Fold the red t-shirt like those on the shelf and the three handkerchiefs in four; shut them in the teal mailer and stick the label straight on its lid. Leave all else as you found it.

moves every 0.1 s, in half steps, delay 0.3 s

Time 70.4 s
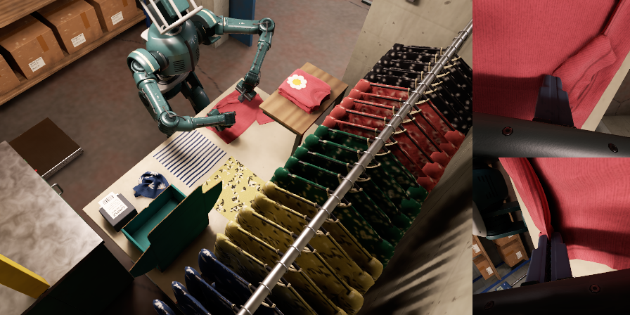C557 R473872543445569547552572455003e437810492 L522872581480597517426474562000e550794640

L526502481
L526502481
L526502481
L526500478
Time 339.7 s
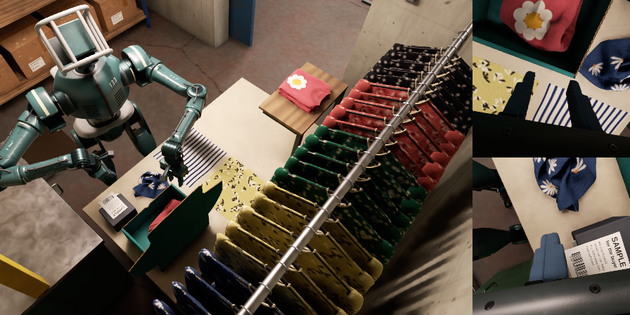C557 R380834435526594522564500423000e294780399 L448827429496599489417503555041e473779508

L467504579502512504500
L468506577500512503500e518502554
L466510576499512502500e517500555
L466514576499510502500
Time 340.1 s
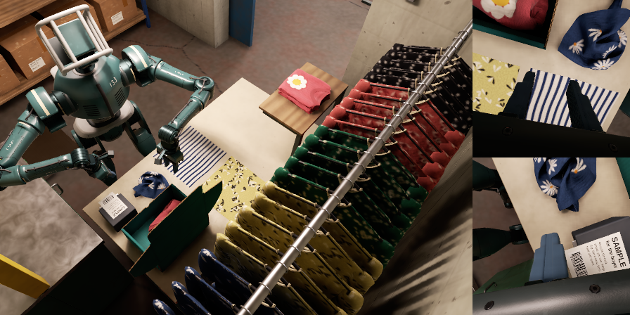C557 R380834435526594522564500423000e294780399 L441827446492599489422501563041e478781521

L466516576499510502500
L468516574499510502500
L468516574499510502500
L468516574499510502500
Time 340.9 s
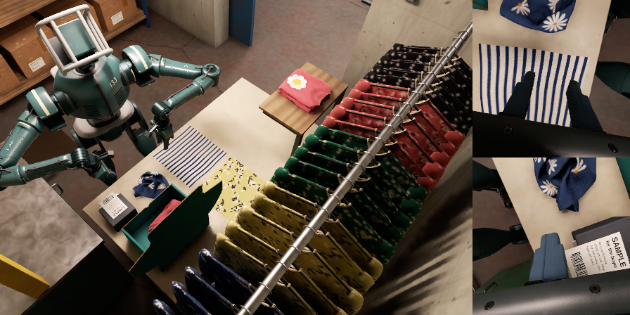C557 R380834435526594522564500423000e294780399 L427833479489599487433502574041e482784544

L500500500
hold
hold
L500500500500502500500 B500503502
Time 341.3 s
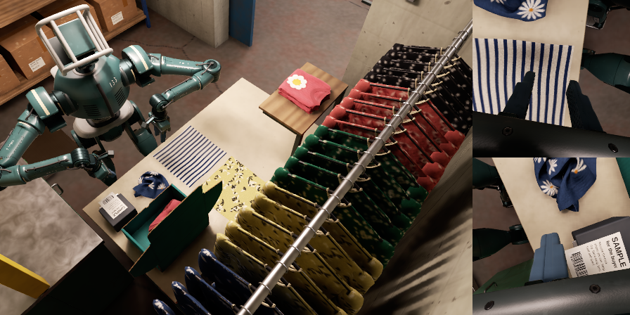C557 R380834435526594522564500423000e294780399 L423835487489598487435503576041e482784548

B499508505
B498514508
B498520511
B498525514
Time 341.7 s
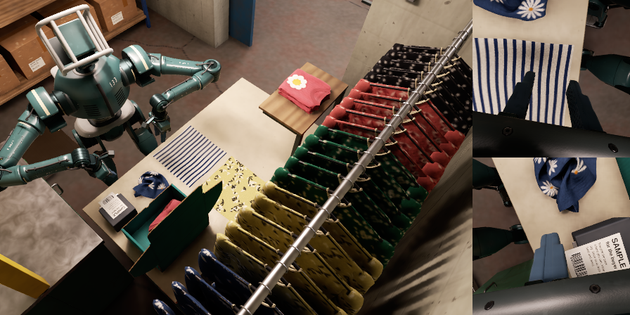C557 R381834436526594522564500423000e296780400 L424835488489598487436503577041e483784550

B497529516
B496532518
B496534519
B496535520
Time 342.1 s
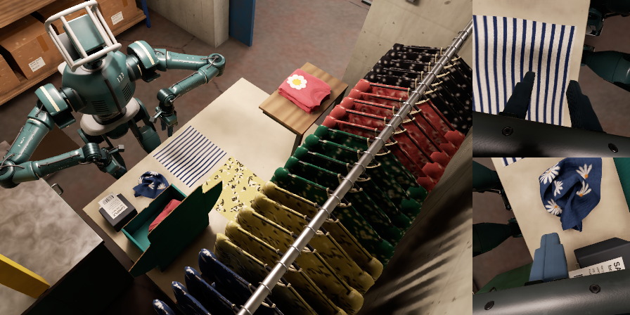C557 R392834445525594523567500426000e308780405 L433835498489598486433503574041e489784562

B496534520
B496533519
B497531518
B497528516
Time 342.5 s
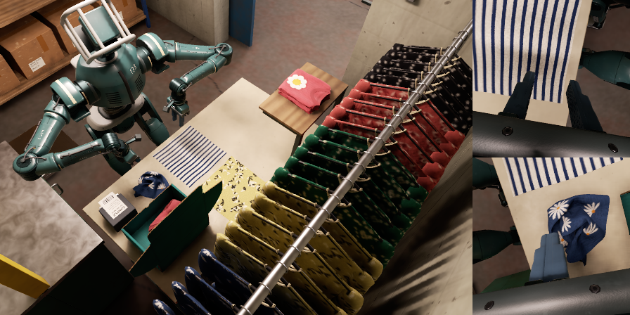C557 R407834458524594524572500430000e326780414 L445835514490598486428503570041e497784582

B498524514
B498519511
B499513508
B499508504
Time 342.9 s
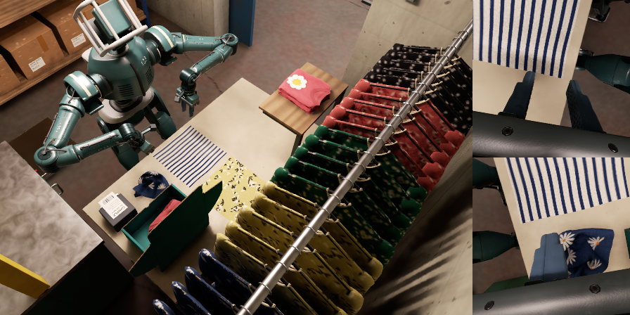C557 R419834470523594525575500434000e340780422 L454835528491598485425503566041e502784598

hold
hold
hold
hold
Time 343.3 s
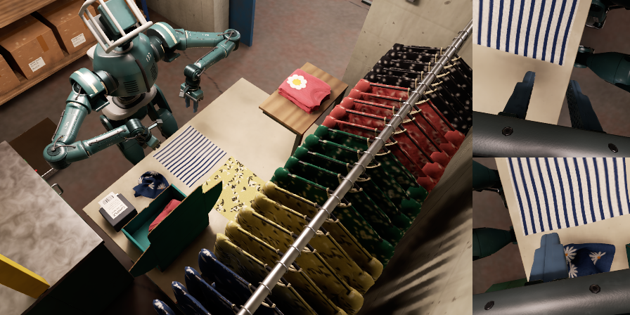C557 R423834474522594526576500435000e345780425 L457835533491598485424503565041e504784603

hold
hold
R500508500e500508500 L500508500e500508500
R500522500e500522500 L500522500e500522500
R500538500e500536500 L500538500e500536500
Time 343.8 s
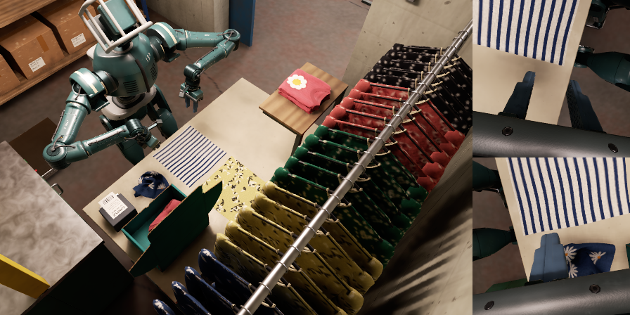C557 R422834474522594526576500435000e344780424 L456835533491598485424503565041e504784603

R500548500e500544500 L500548500e500546500
R500554500e500548500 L500554500e498550501
R500546500e500544500 L500546500e500544500
R500538500e500540500 L500540500e500540500
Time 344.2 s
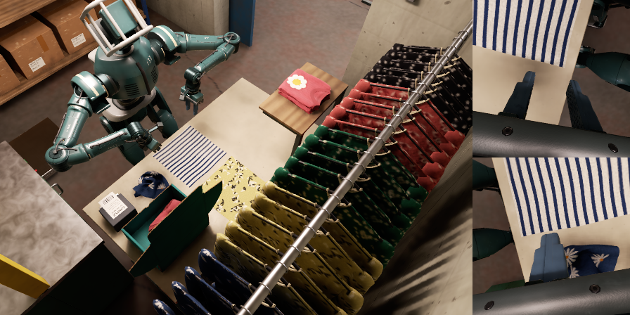C557 R422842474522594526576500435000e344787424 L456843533491598485424503565041e504792603

R500530500e500538500 L500532500e500536500
R500518500e500526500 L500516500e502524499
hold
hold
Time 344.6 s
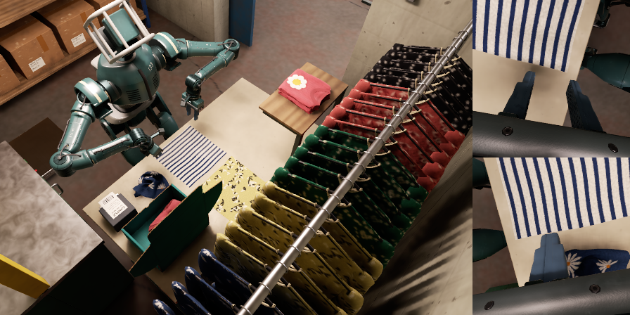C557 R423851474522594526576500435000e344796424 L456852532491598485424503565041e504801603

hold
hold
R492514509495500504536 L497512500503500497496
R484526522489500509500 L493522501506500498500
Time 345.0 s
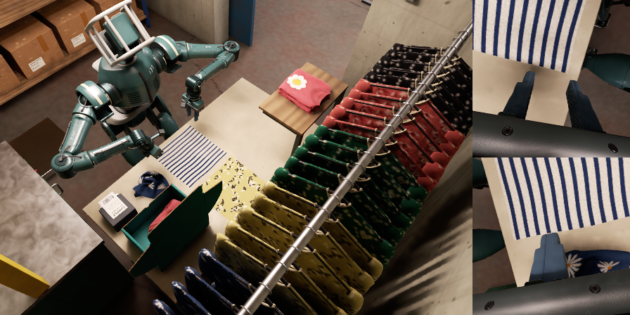C557 R422851474522594526576500435000e344797424 L456852533491598485424503565041e504802603

R483530526488500510500 L493526501507500496500
R483530526488500510500 L494526500507500496500
R481530524488500510500 L493526498507500496500
R483530526488500510500 L493526501507500496500
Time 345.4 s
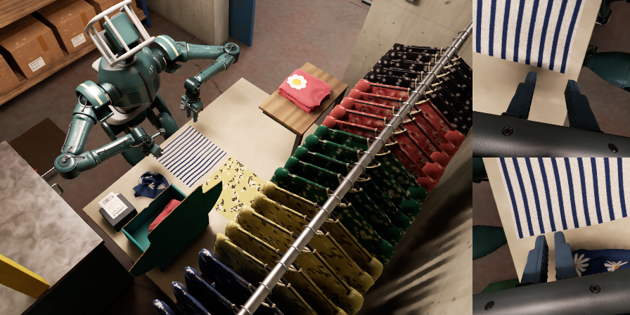C557 R420856478517596520576500435019e349799424 L455856533493599489424502565037e504804599

R483530526488500510500 L493526501506500498500
R481532524488500510500 L493526501506500498500
R486534520488500510500 L494530500506500495500
R492538515489500509500 L497536500506500495500
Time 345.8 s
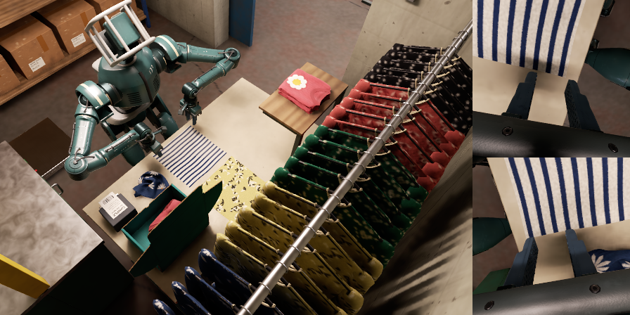C557 R416862484509599511576500435036e358801424 L454862533495600494424500565037e504807594

R494542511491500508500 L497540503506500495500
R497538508491500508500 L497540503505500496500
R498524504 L498524501503500497500
hold
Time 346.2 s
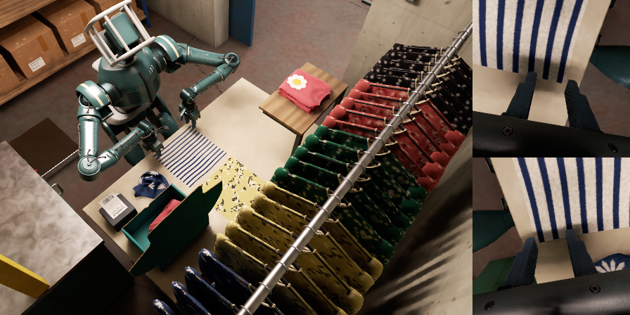C557 R413871487502600503576500435036e368806426 L453869533499600499424500565037e504811590

hold
hold
hold
L502500499
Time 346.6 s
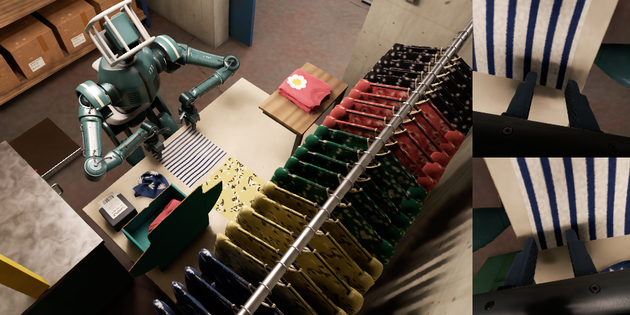C557 R413874488500600500576500436036e370808427 L453872533500600500424500565037e503813589

R502502499499502498500 L502502496
R503504497 L503504495
R502506499 L502506499
R502506499 L500506500
R500504500 L500506500
R500504500 L500506500
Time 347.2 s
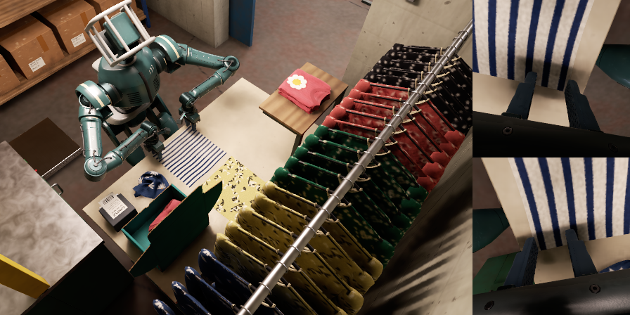C557 R413874487501600500576499435036e370808427 L453873532500600500424500565037e503813588

R500506500 L500506500
R500506500 L500504500
R500504500 L500504500
R500504500 L500506500
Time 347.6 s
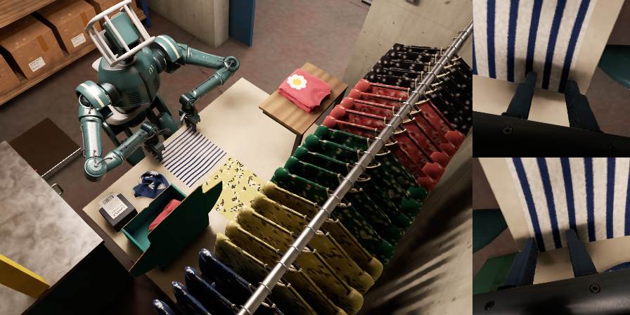C557 R413875487501600500576499435036e370809427 L453874532500600500424500565037e503814589

R500506500 L500506500
L500508500
L500506500
R502504499500500500495 L502506499500500500494
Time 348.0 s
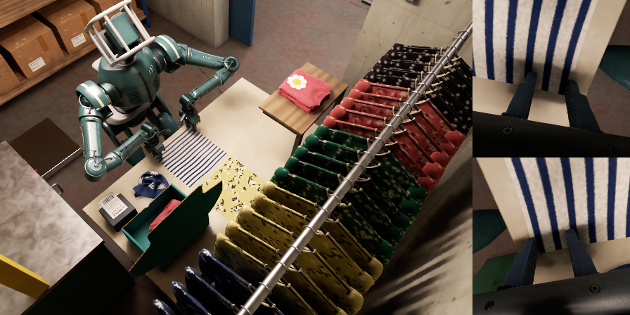C557 R413876487500600500576499435036e370809427 L453875532500600500424500565037e503814589

R503504497 L503506497
R506504495500500500491 L505504496500498500490
R508504493 L507504496
R508504493499500498493 L507504496500500500494
R508504493 L509504495
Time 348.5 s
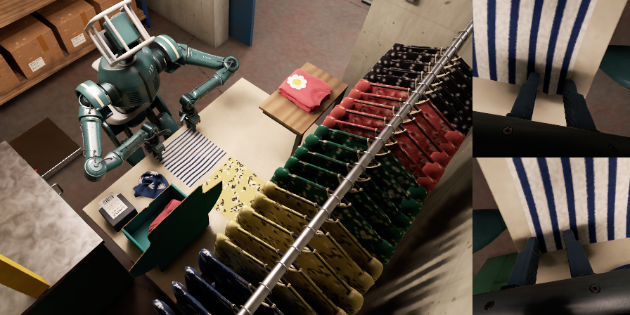C557 R414876487500600500576500435026e370809427 L453875532500600500424500565026e503814589

R508504493500502500495 L506504495500500500494
R506504492 L506506495
R506504492499500498495 L506506495500500500495
R505504493 L509504495
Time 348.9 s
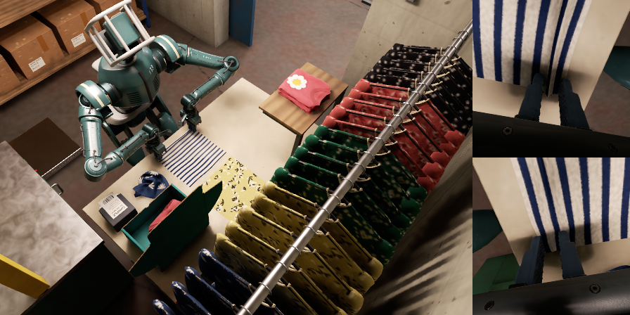C557 R415876486500600500576500435015e370809427 L455875531500600500424500565015e503814589

R505504493498500501495 L507504496500500500495
R506504492498500501495 L507506496500500500495
R506504495500500500500
L503504497
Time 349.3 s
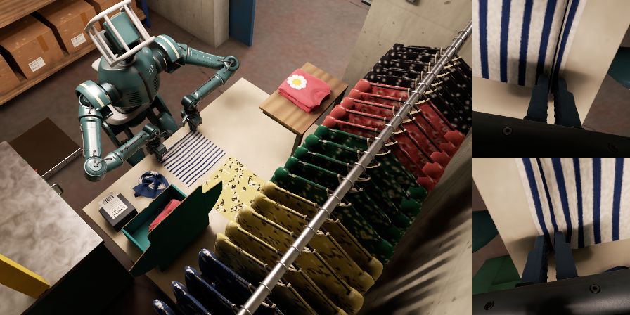C557 R416876485500600500576500435003e370808427 L456875530500600500424500565003e503813589

R500506497
hold
L503506500
hold
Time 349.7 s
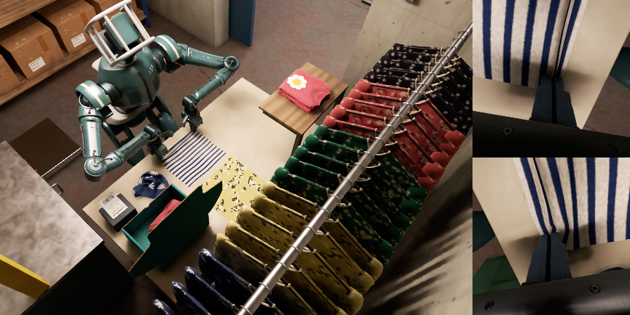C557 R417876485500600500576500435002e370808427 L456875530500600500424500565002e503813589

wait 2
R502484493 L507484496
R508464488498500501500 L513464491502500499500
R514456485498500501495 L518454487
R517458483 L519456486
R520460480501500504500 L522460483503500503500
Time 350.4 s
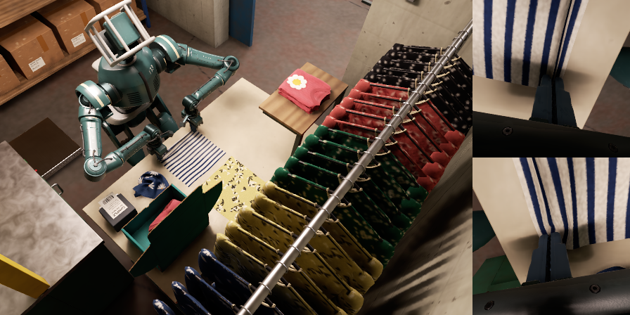C557 R417873484500600500576500435002e370806427 L457872529500600500424500565002e504811588

R524462479505500509500 L524462479507500508500
R527466476509500511500 L529466475511500509500
R530470474512500514500 L532470473512500511500
R532474473512500514500 L532474473512500514500
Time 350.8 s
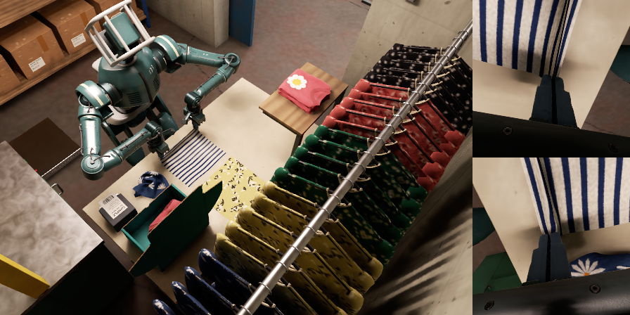C557 R422864480498600501576502435002e371801426 L462863525498600501424498565002e505807587

R533478471512500514500 L535480473512500514500
R535484470512500514500 L535486470512500514500
R536490469512500514500e528490508 L536490469512500514500
R536498469510500515500e533496511 L538496470512500514500
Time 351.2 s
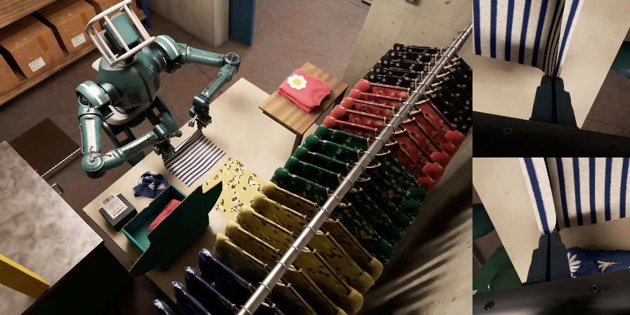C557 R428858474488599510575515436002e374799427 L468856519489599510425485564002e505804582

R536502469509500513500e535504512 L538502470510500512500
R535508470510500512500 L536510469510500512500
R533512471512500514500 L535514470512498514500
R532518473512500514500 L533518471512500514500
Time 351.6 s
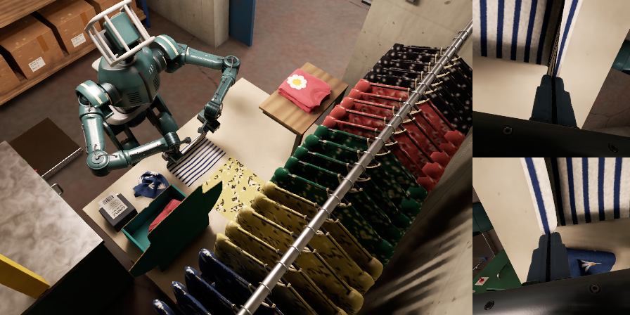C557 R436856467478596518573529438002e381798429 L476855513478596519427471562002e504804575

R532524473512500514500 L533524474512500514500
R529530475512500514500 L530528477510500512500
R527532476509500513500 L526532478510500512500
R523536480509500513500 L523536480512500511500
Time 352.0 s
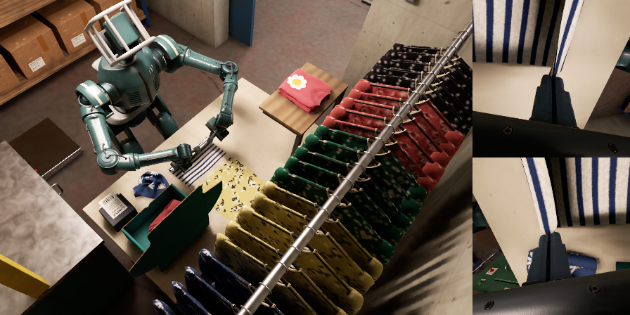C557 R444859461468591527569542441002e389802433 L484858506468591527431458559002e501806565

R520540483512500514500 L520540483513500512500
R515542487512500514500 L517542486512500514500
R512540490510500512500 L515538490510500512500
R508524493 L509524495
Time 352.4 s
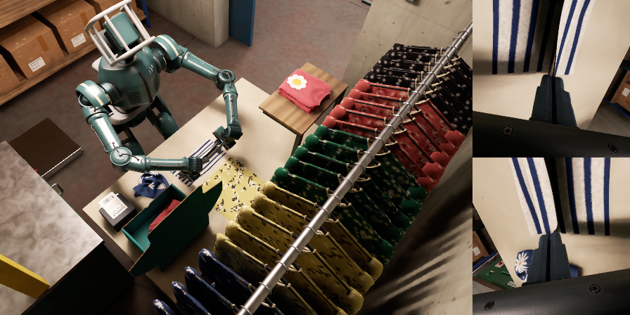C557 R449867456459584535564554445002e400807441 L489865501459584535436446555002e495810553

R503508497500500503500
R499500498
hold
hold
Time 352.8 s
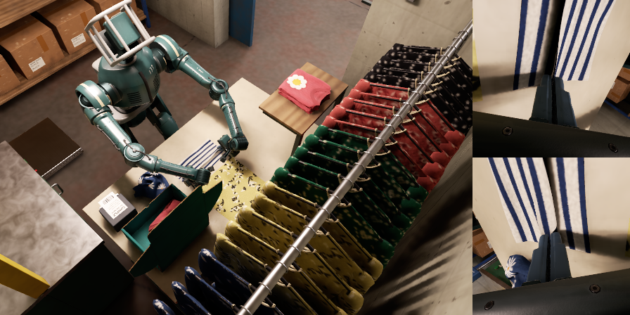C557 R451873454453579540560561449002e406811448 L492872499453579540440438551002e490813546

L500500500
R499500498
hold
R499500498
hold
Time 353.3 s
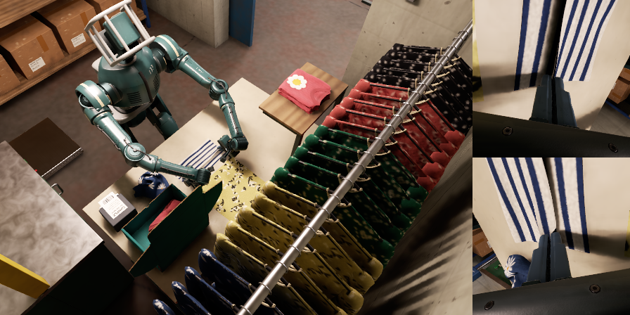C557 R451873454453579539560561448002e406811448 L492872499454579540440439551002e490813546

hold
R498496504503500500511 L495496504501500502511
R494492508503500500516 L491492508501500502516
R494492508 L491492508
R495494507 L494494505
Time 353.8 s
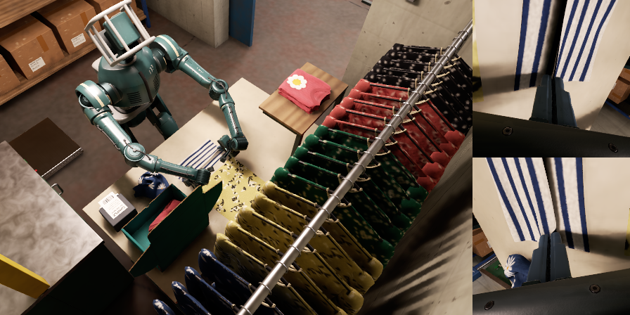C557 R451873454453579540560561448002e406811447 L491872500454579540440439551003e491813547

L497496503
hold
hold
R503498500 L502500499
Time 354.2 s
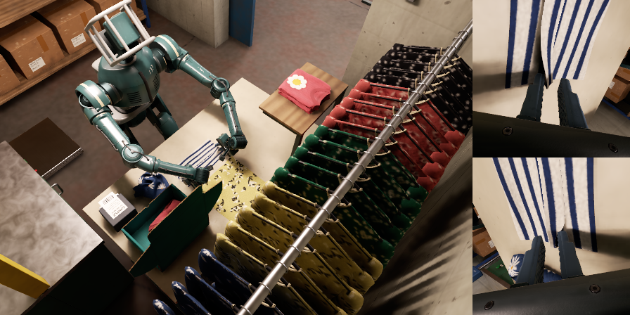C557 R450872455453578540560562449018e404811445 L490870501453579540440438551018e492813549

R505490496 L506492495
R509482492 L511482491
R514478488 L514476488
R515476487 L515476487
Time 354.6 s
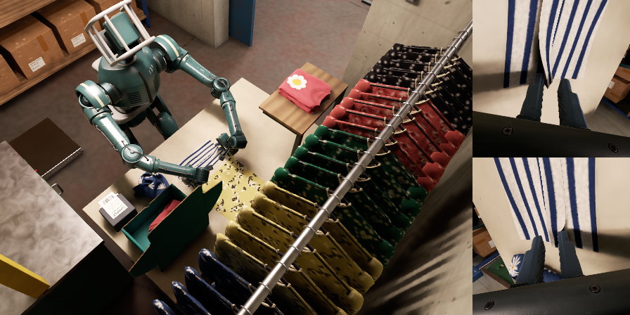C557 R450871455453578540560562449018e405810446 L490870501453578540440438551018e492812548

R517472486 L517472486
R517470486 L517470486e488470474
R512480492 L511480491e491478481
L505492496
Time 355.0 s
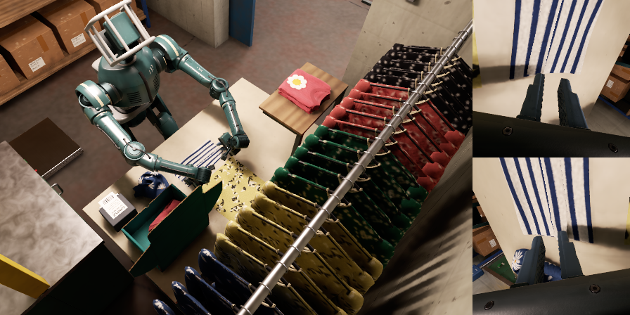C557 R453866453453578540560562449018e408807449 L493865498453578540440438551018e490809544

hold
hold
hold
R495506504492500491482 L495506504492498491482
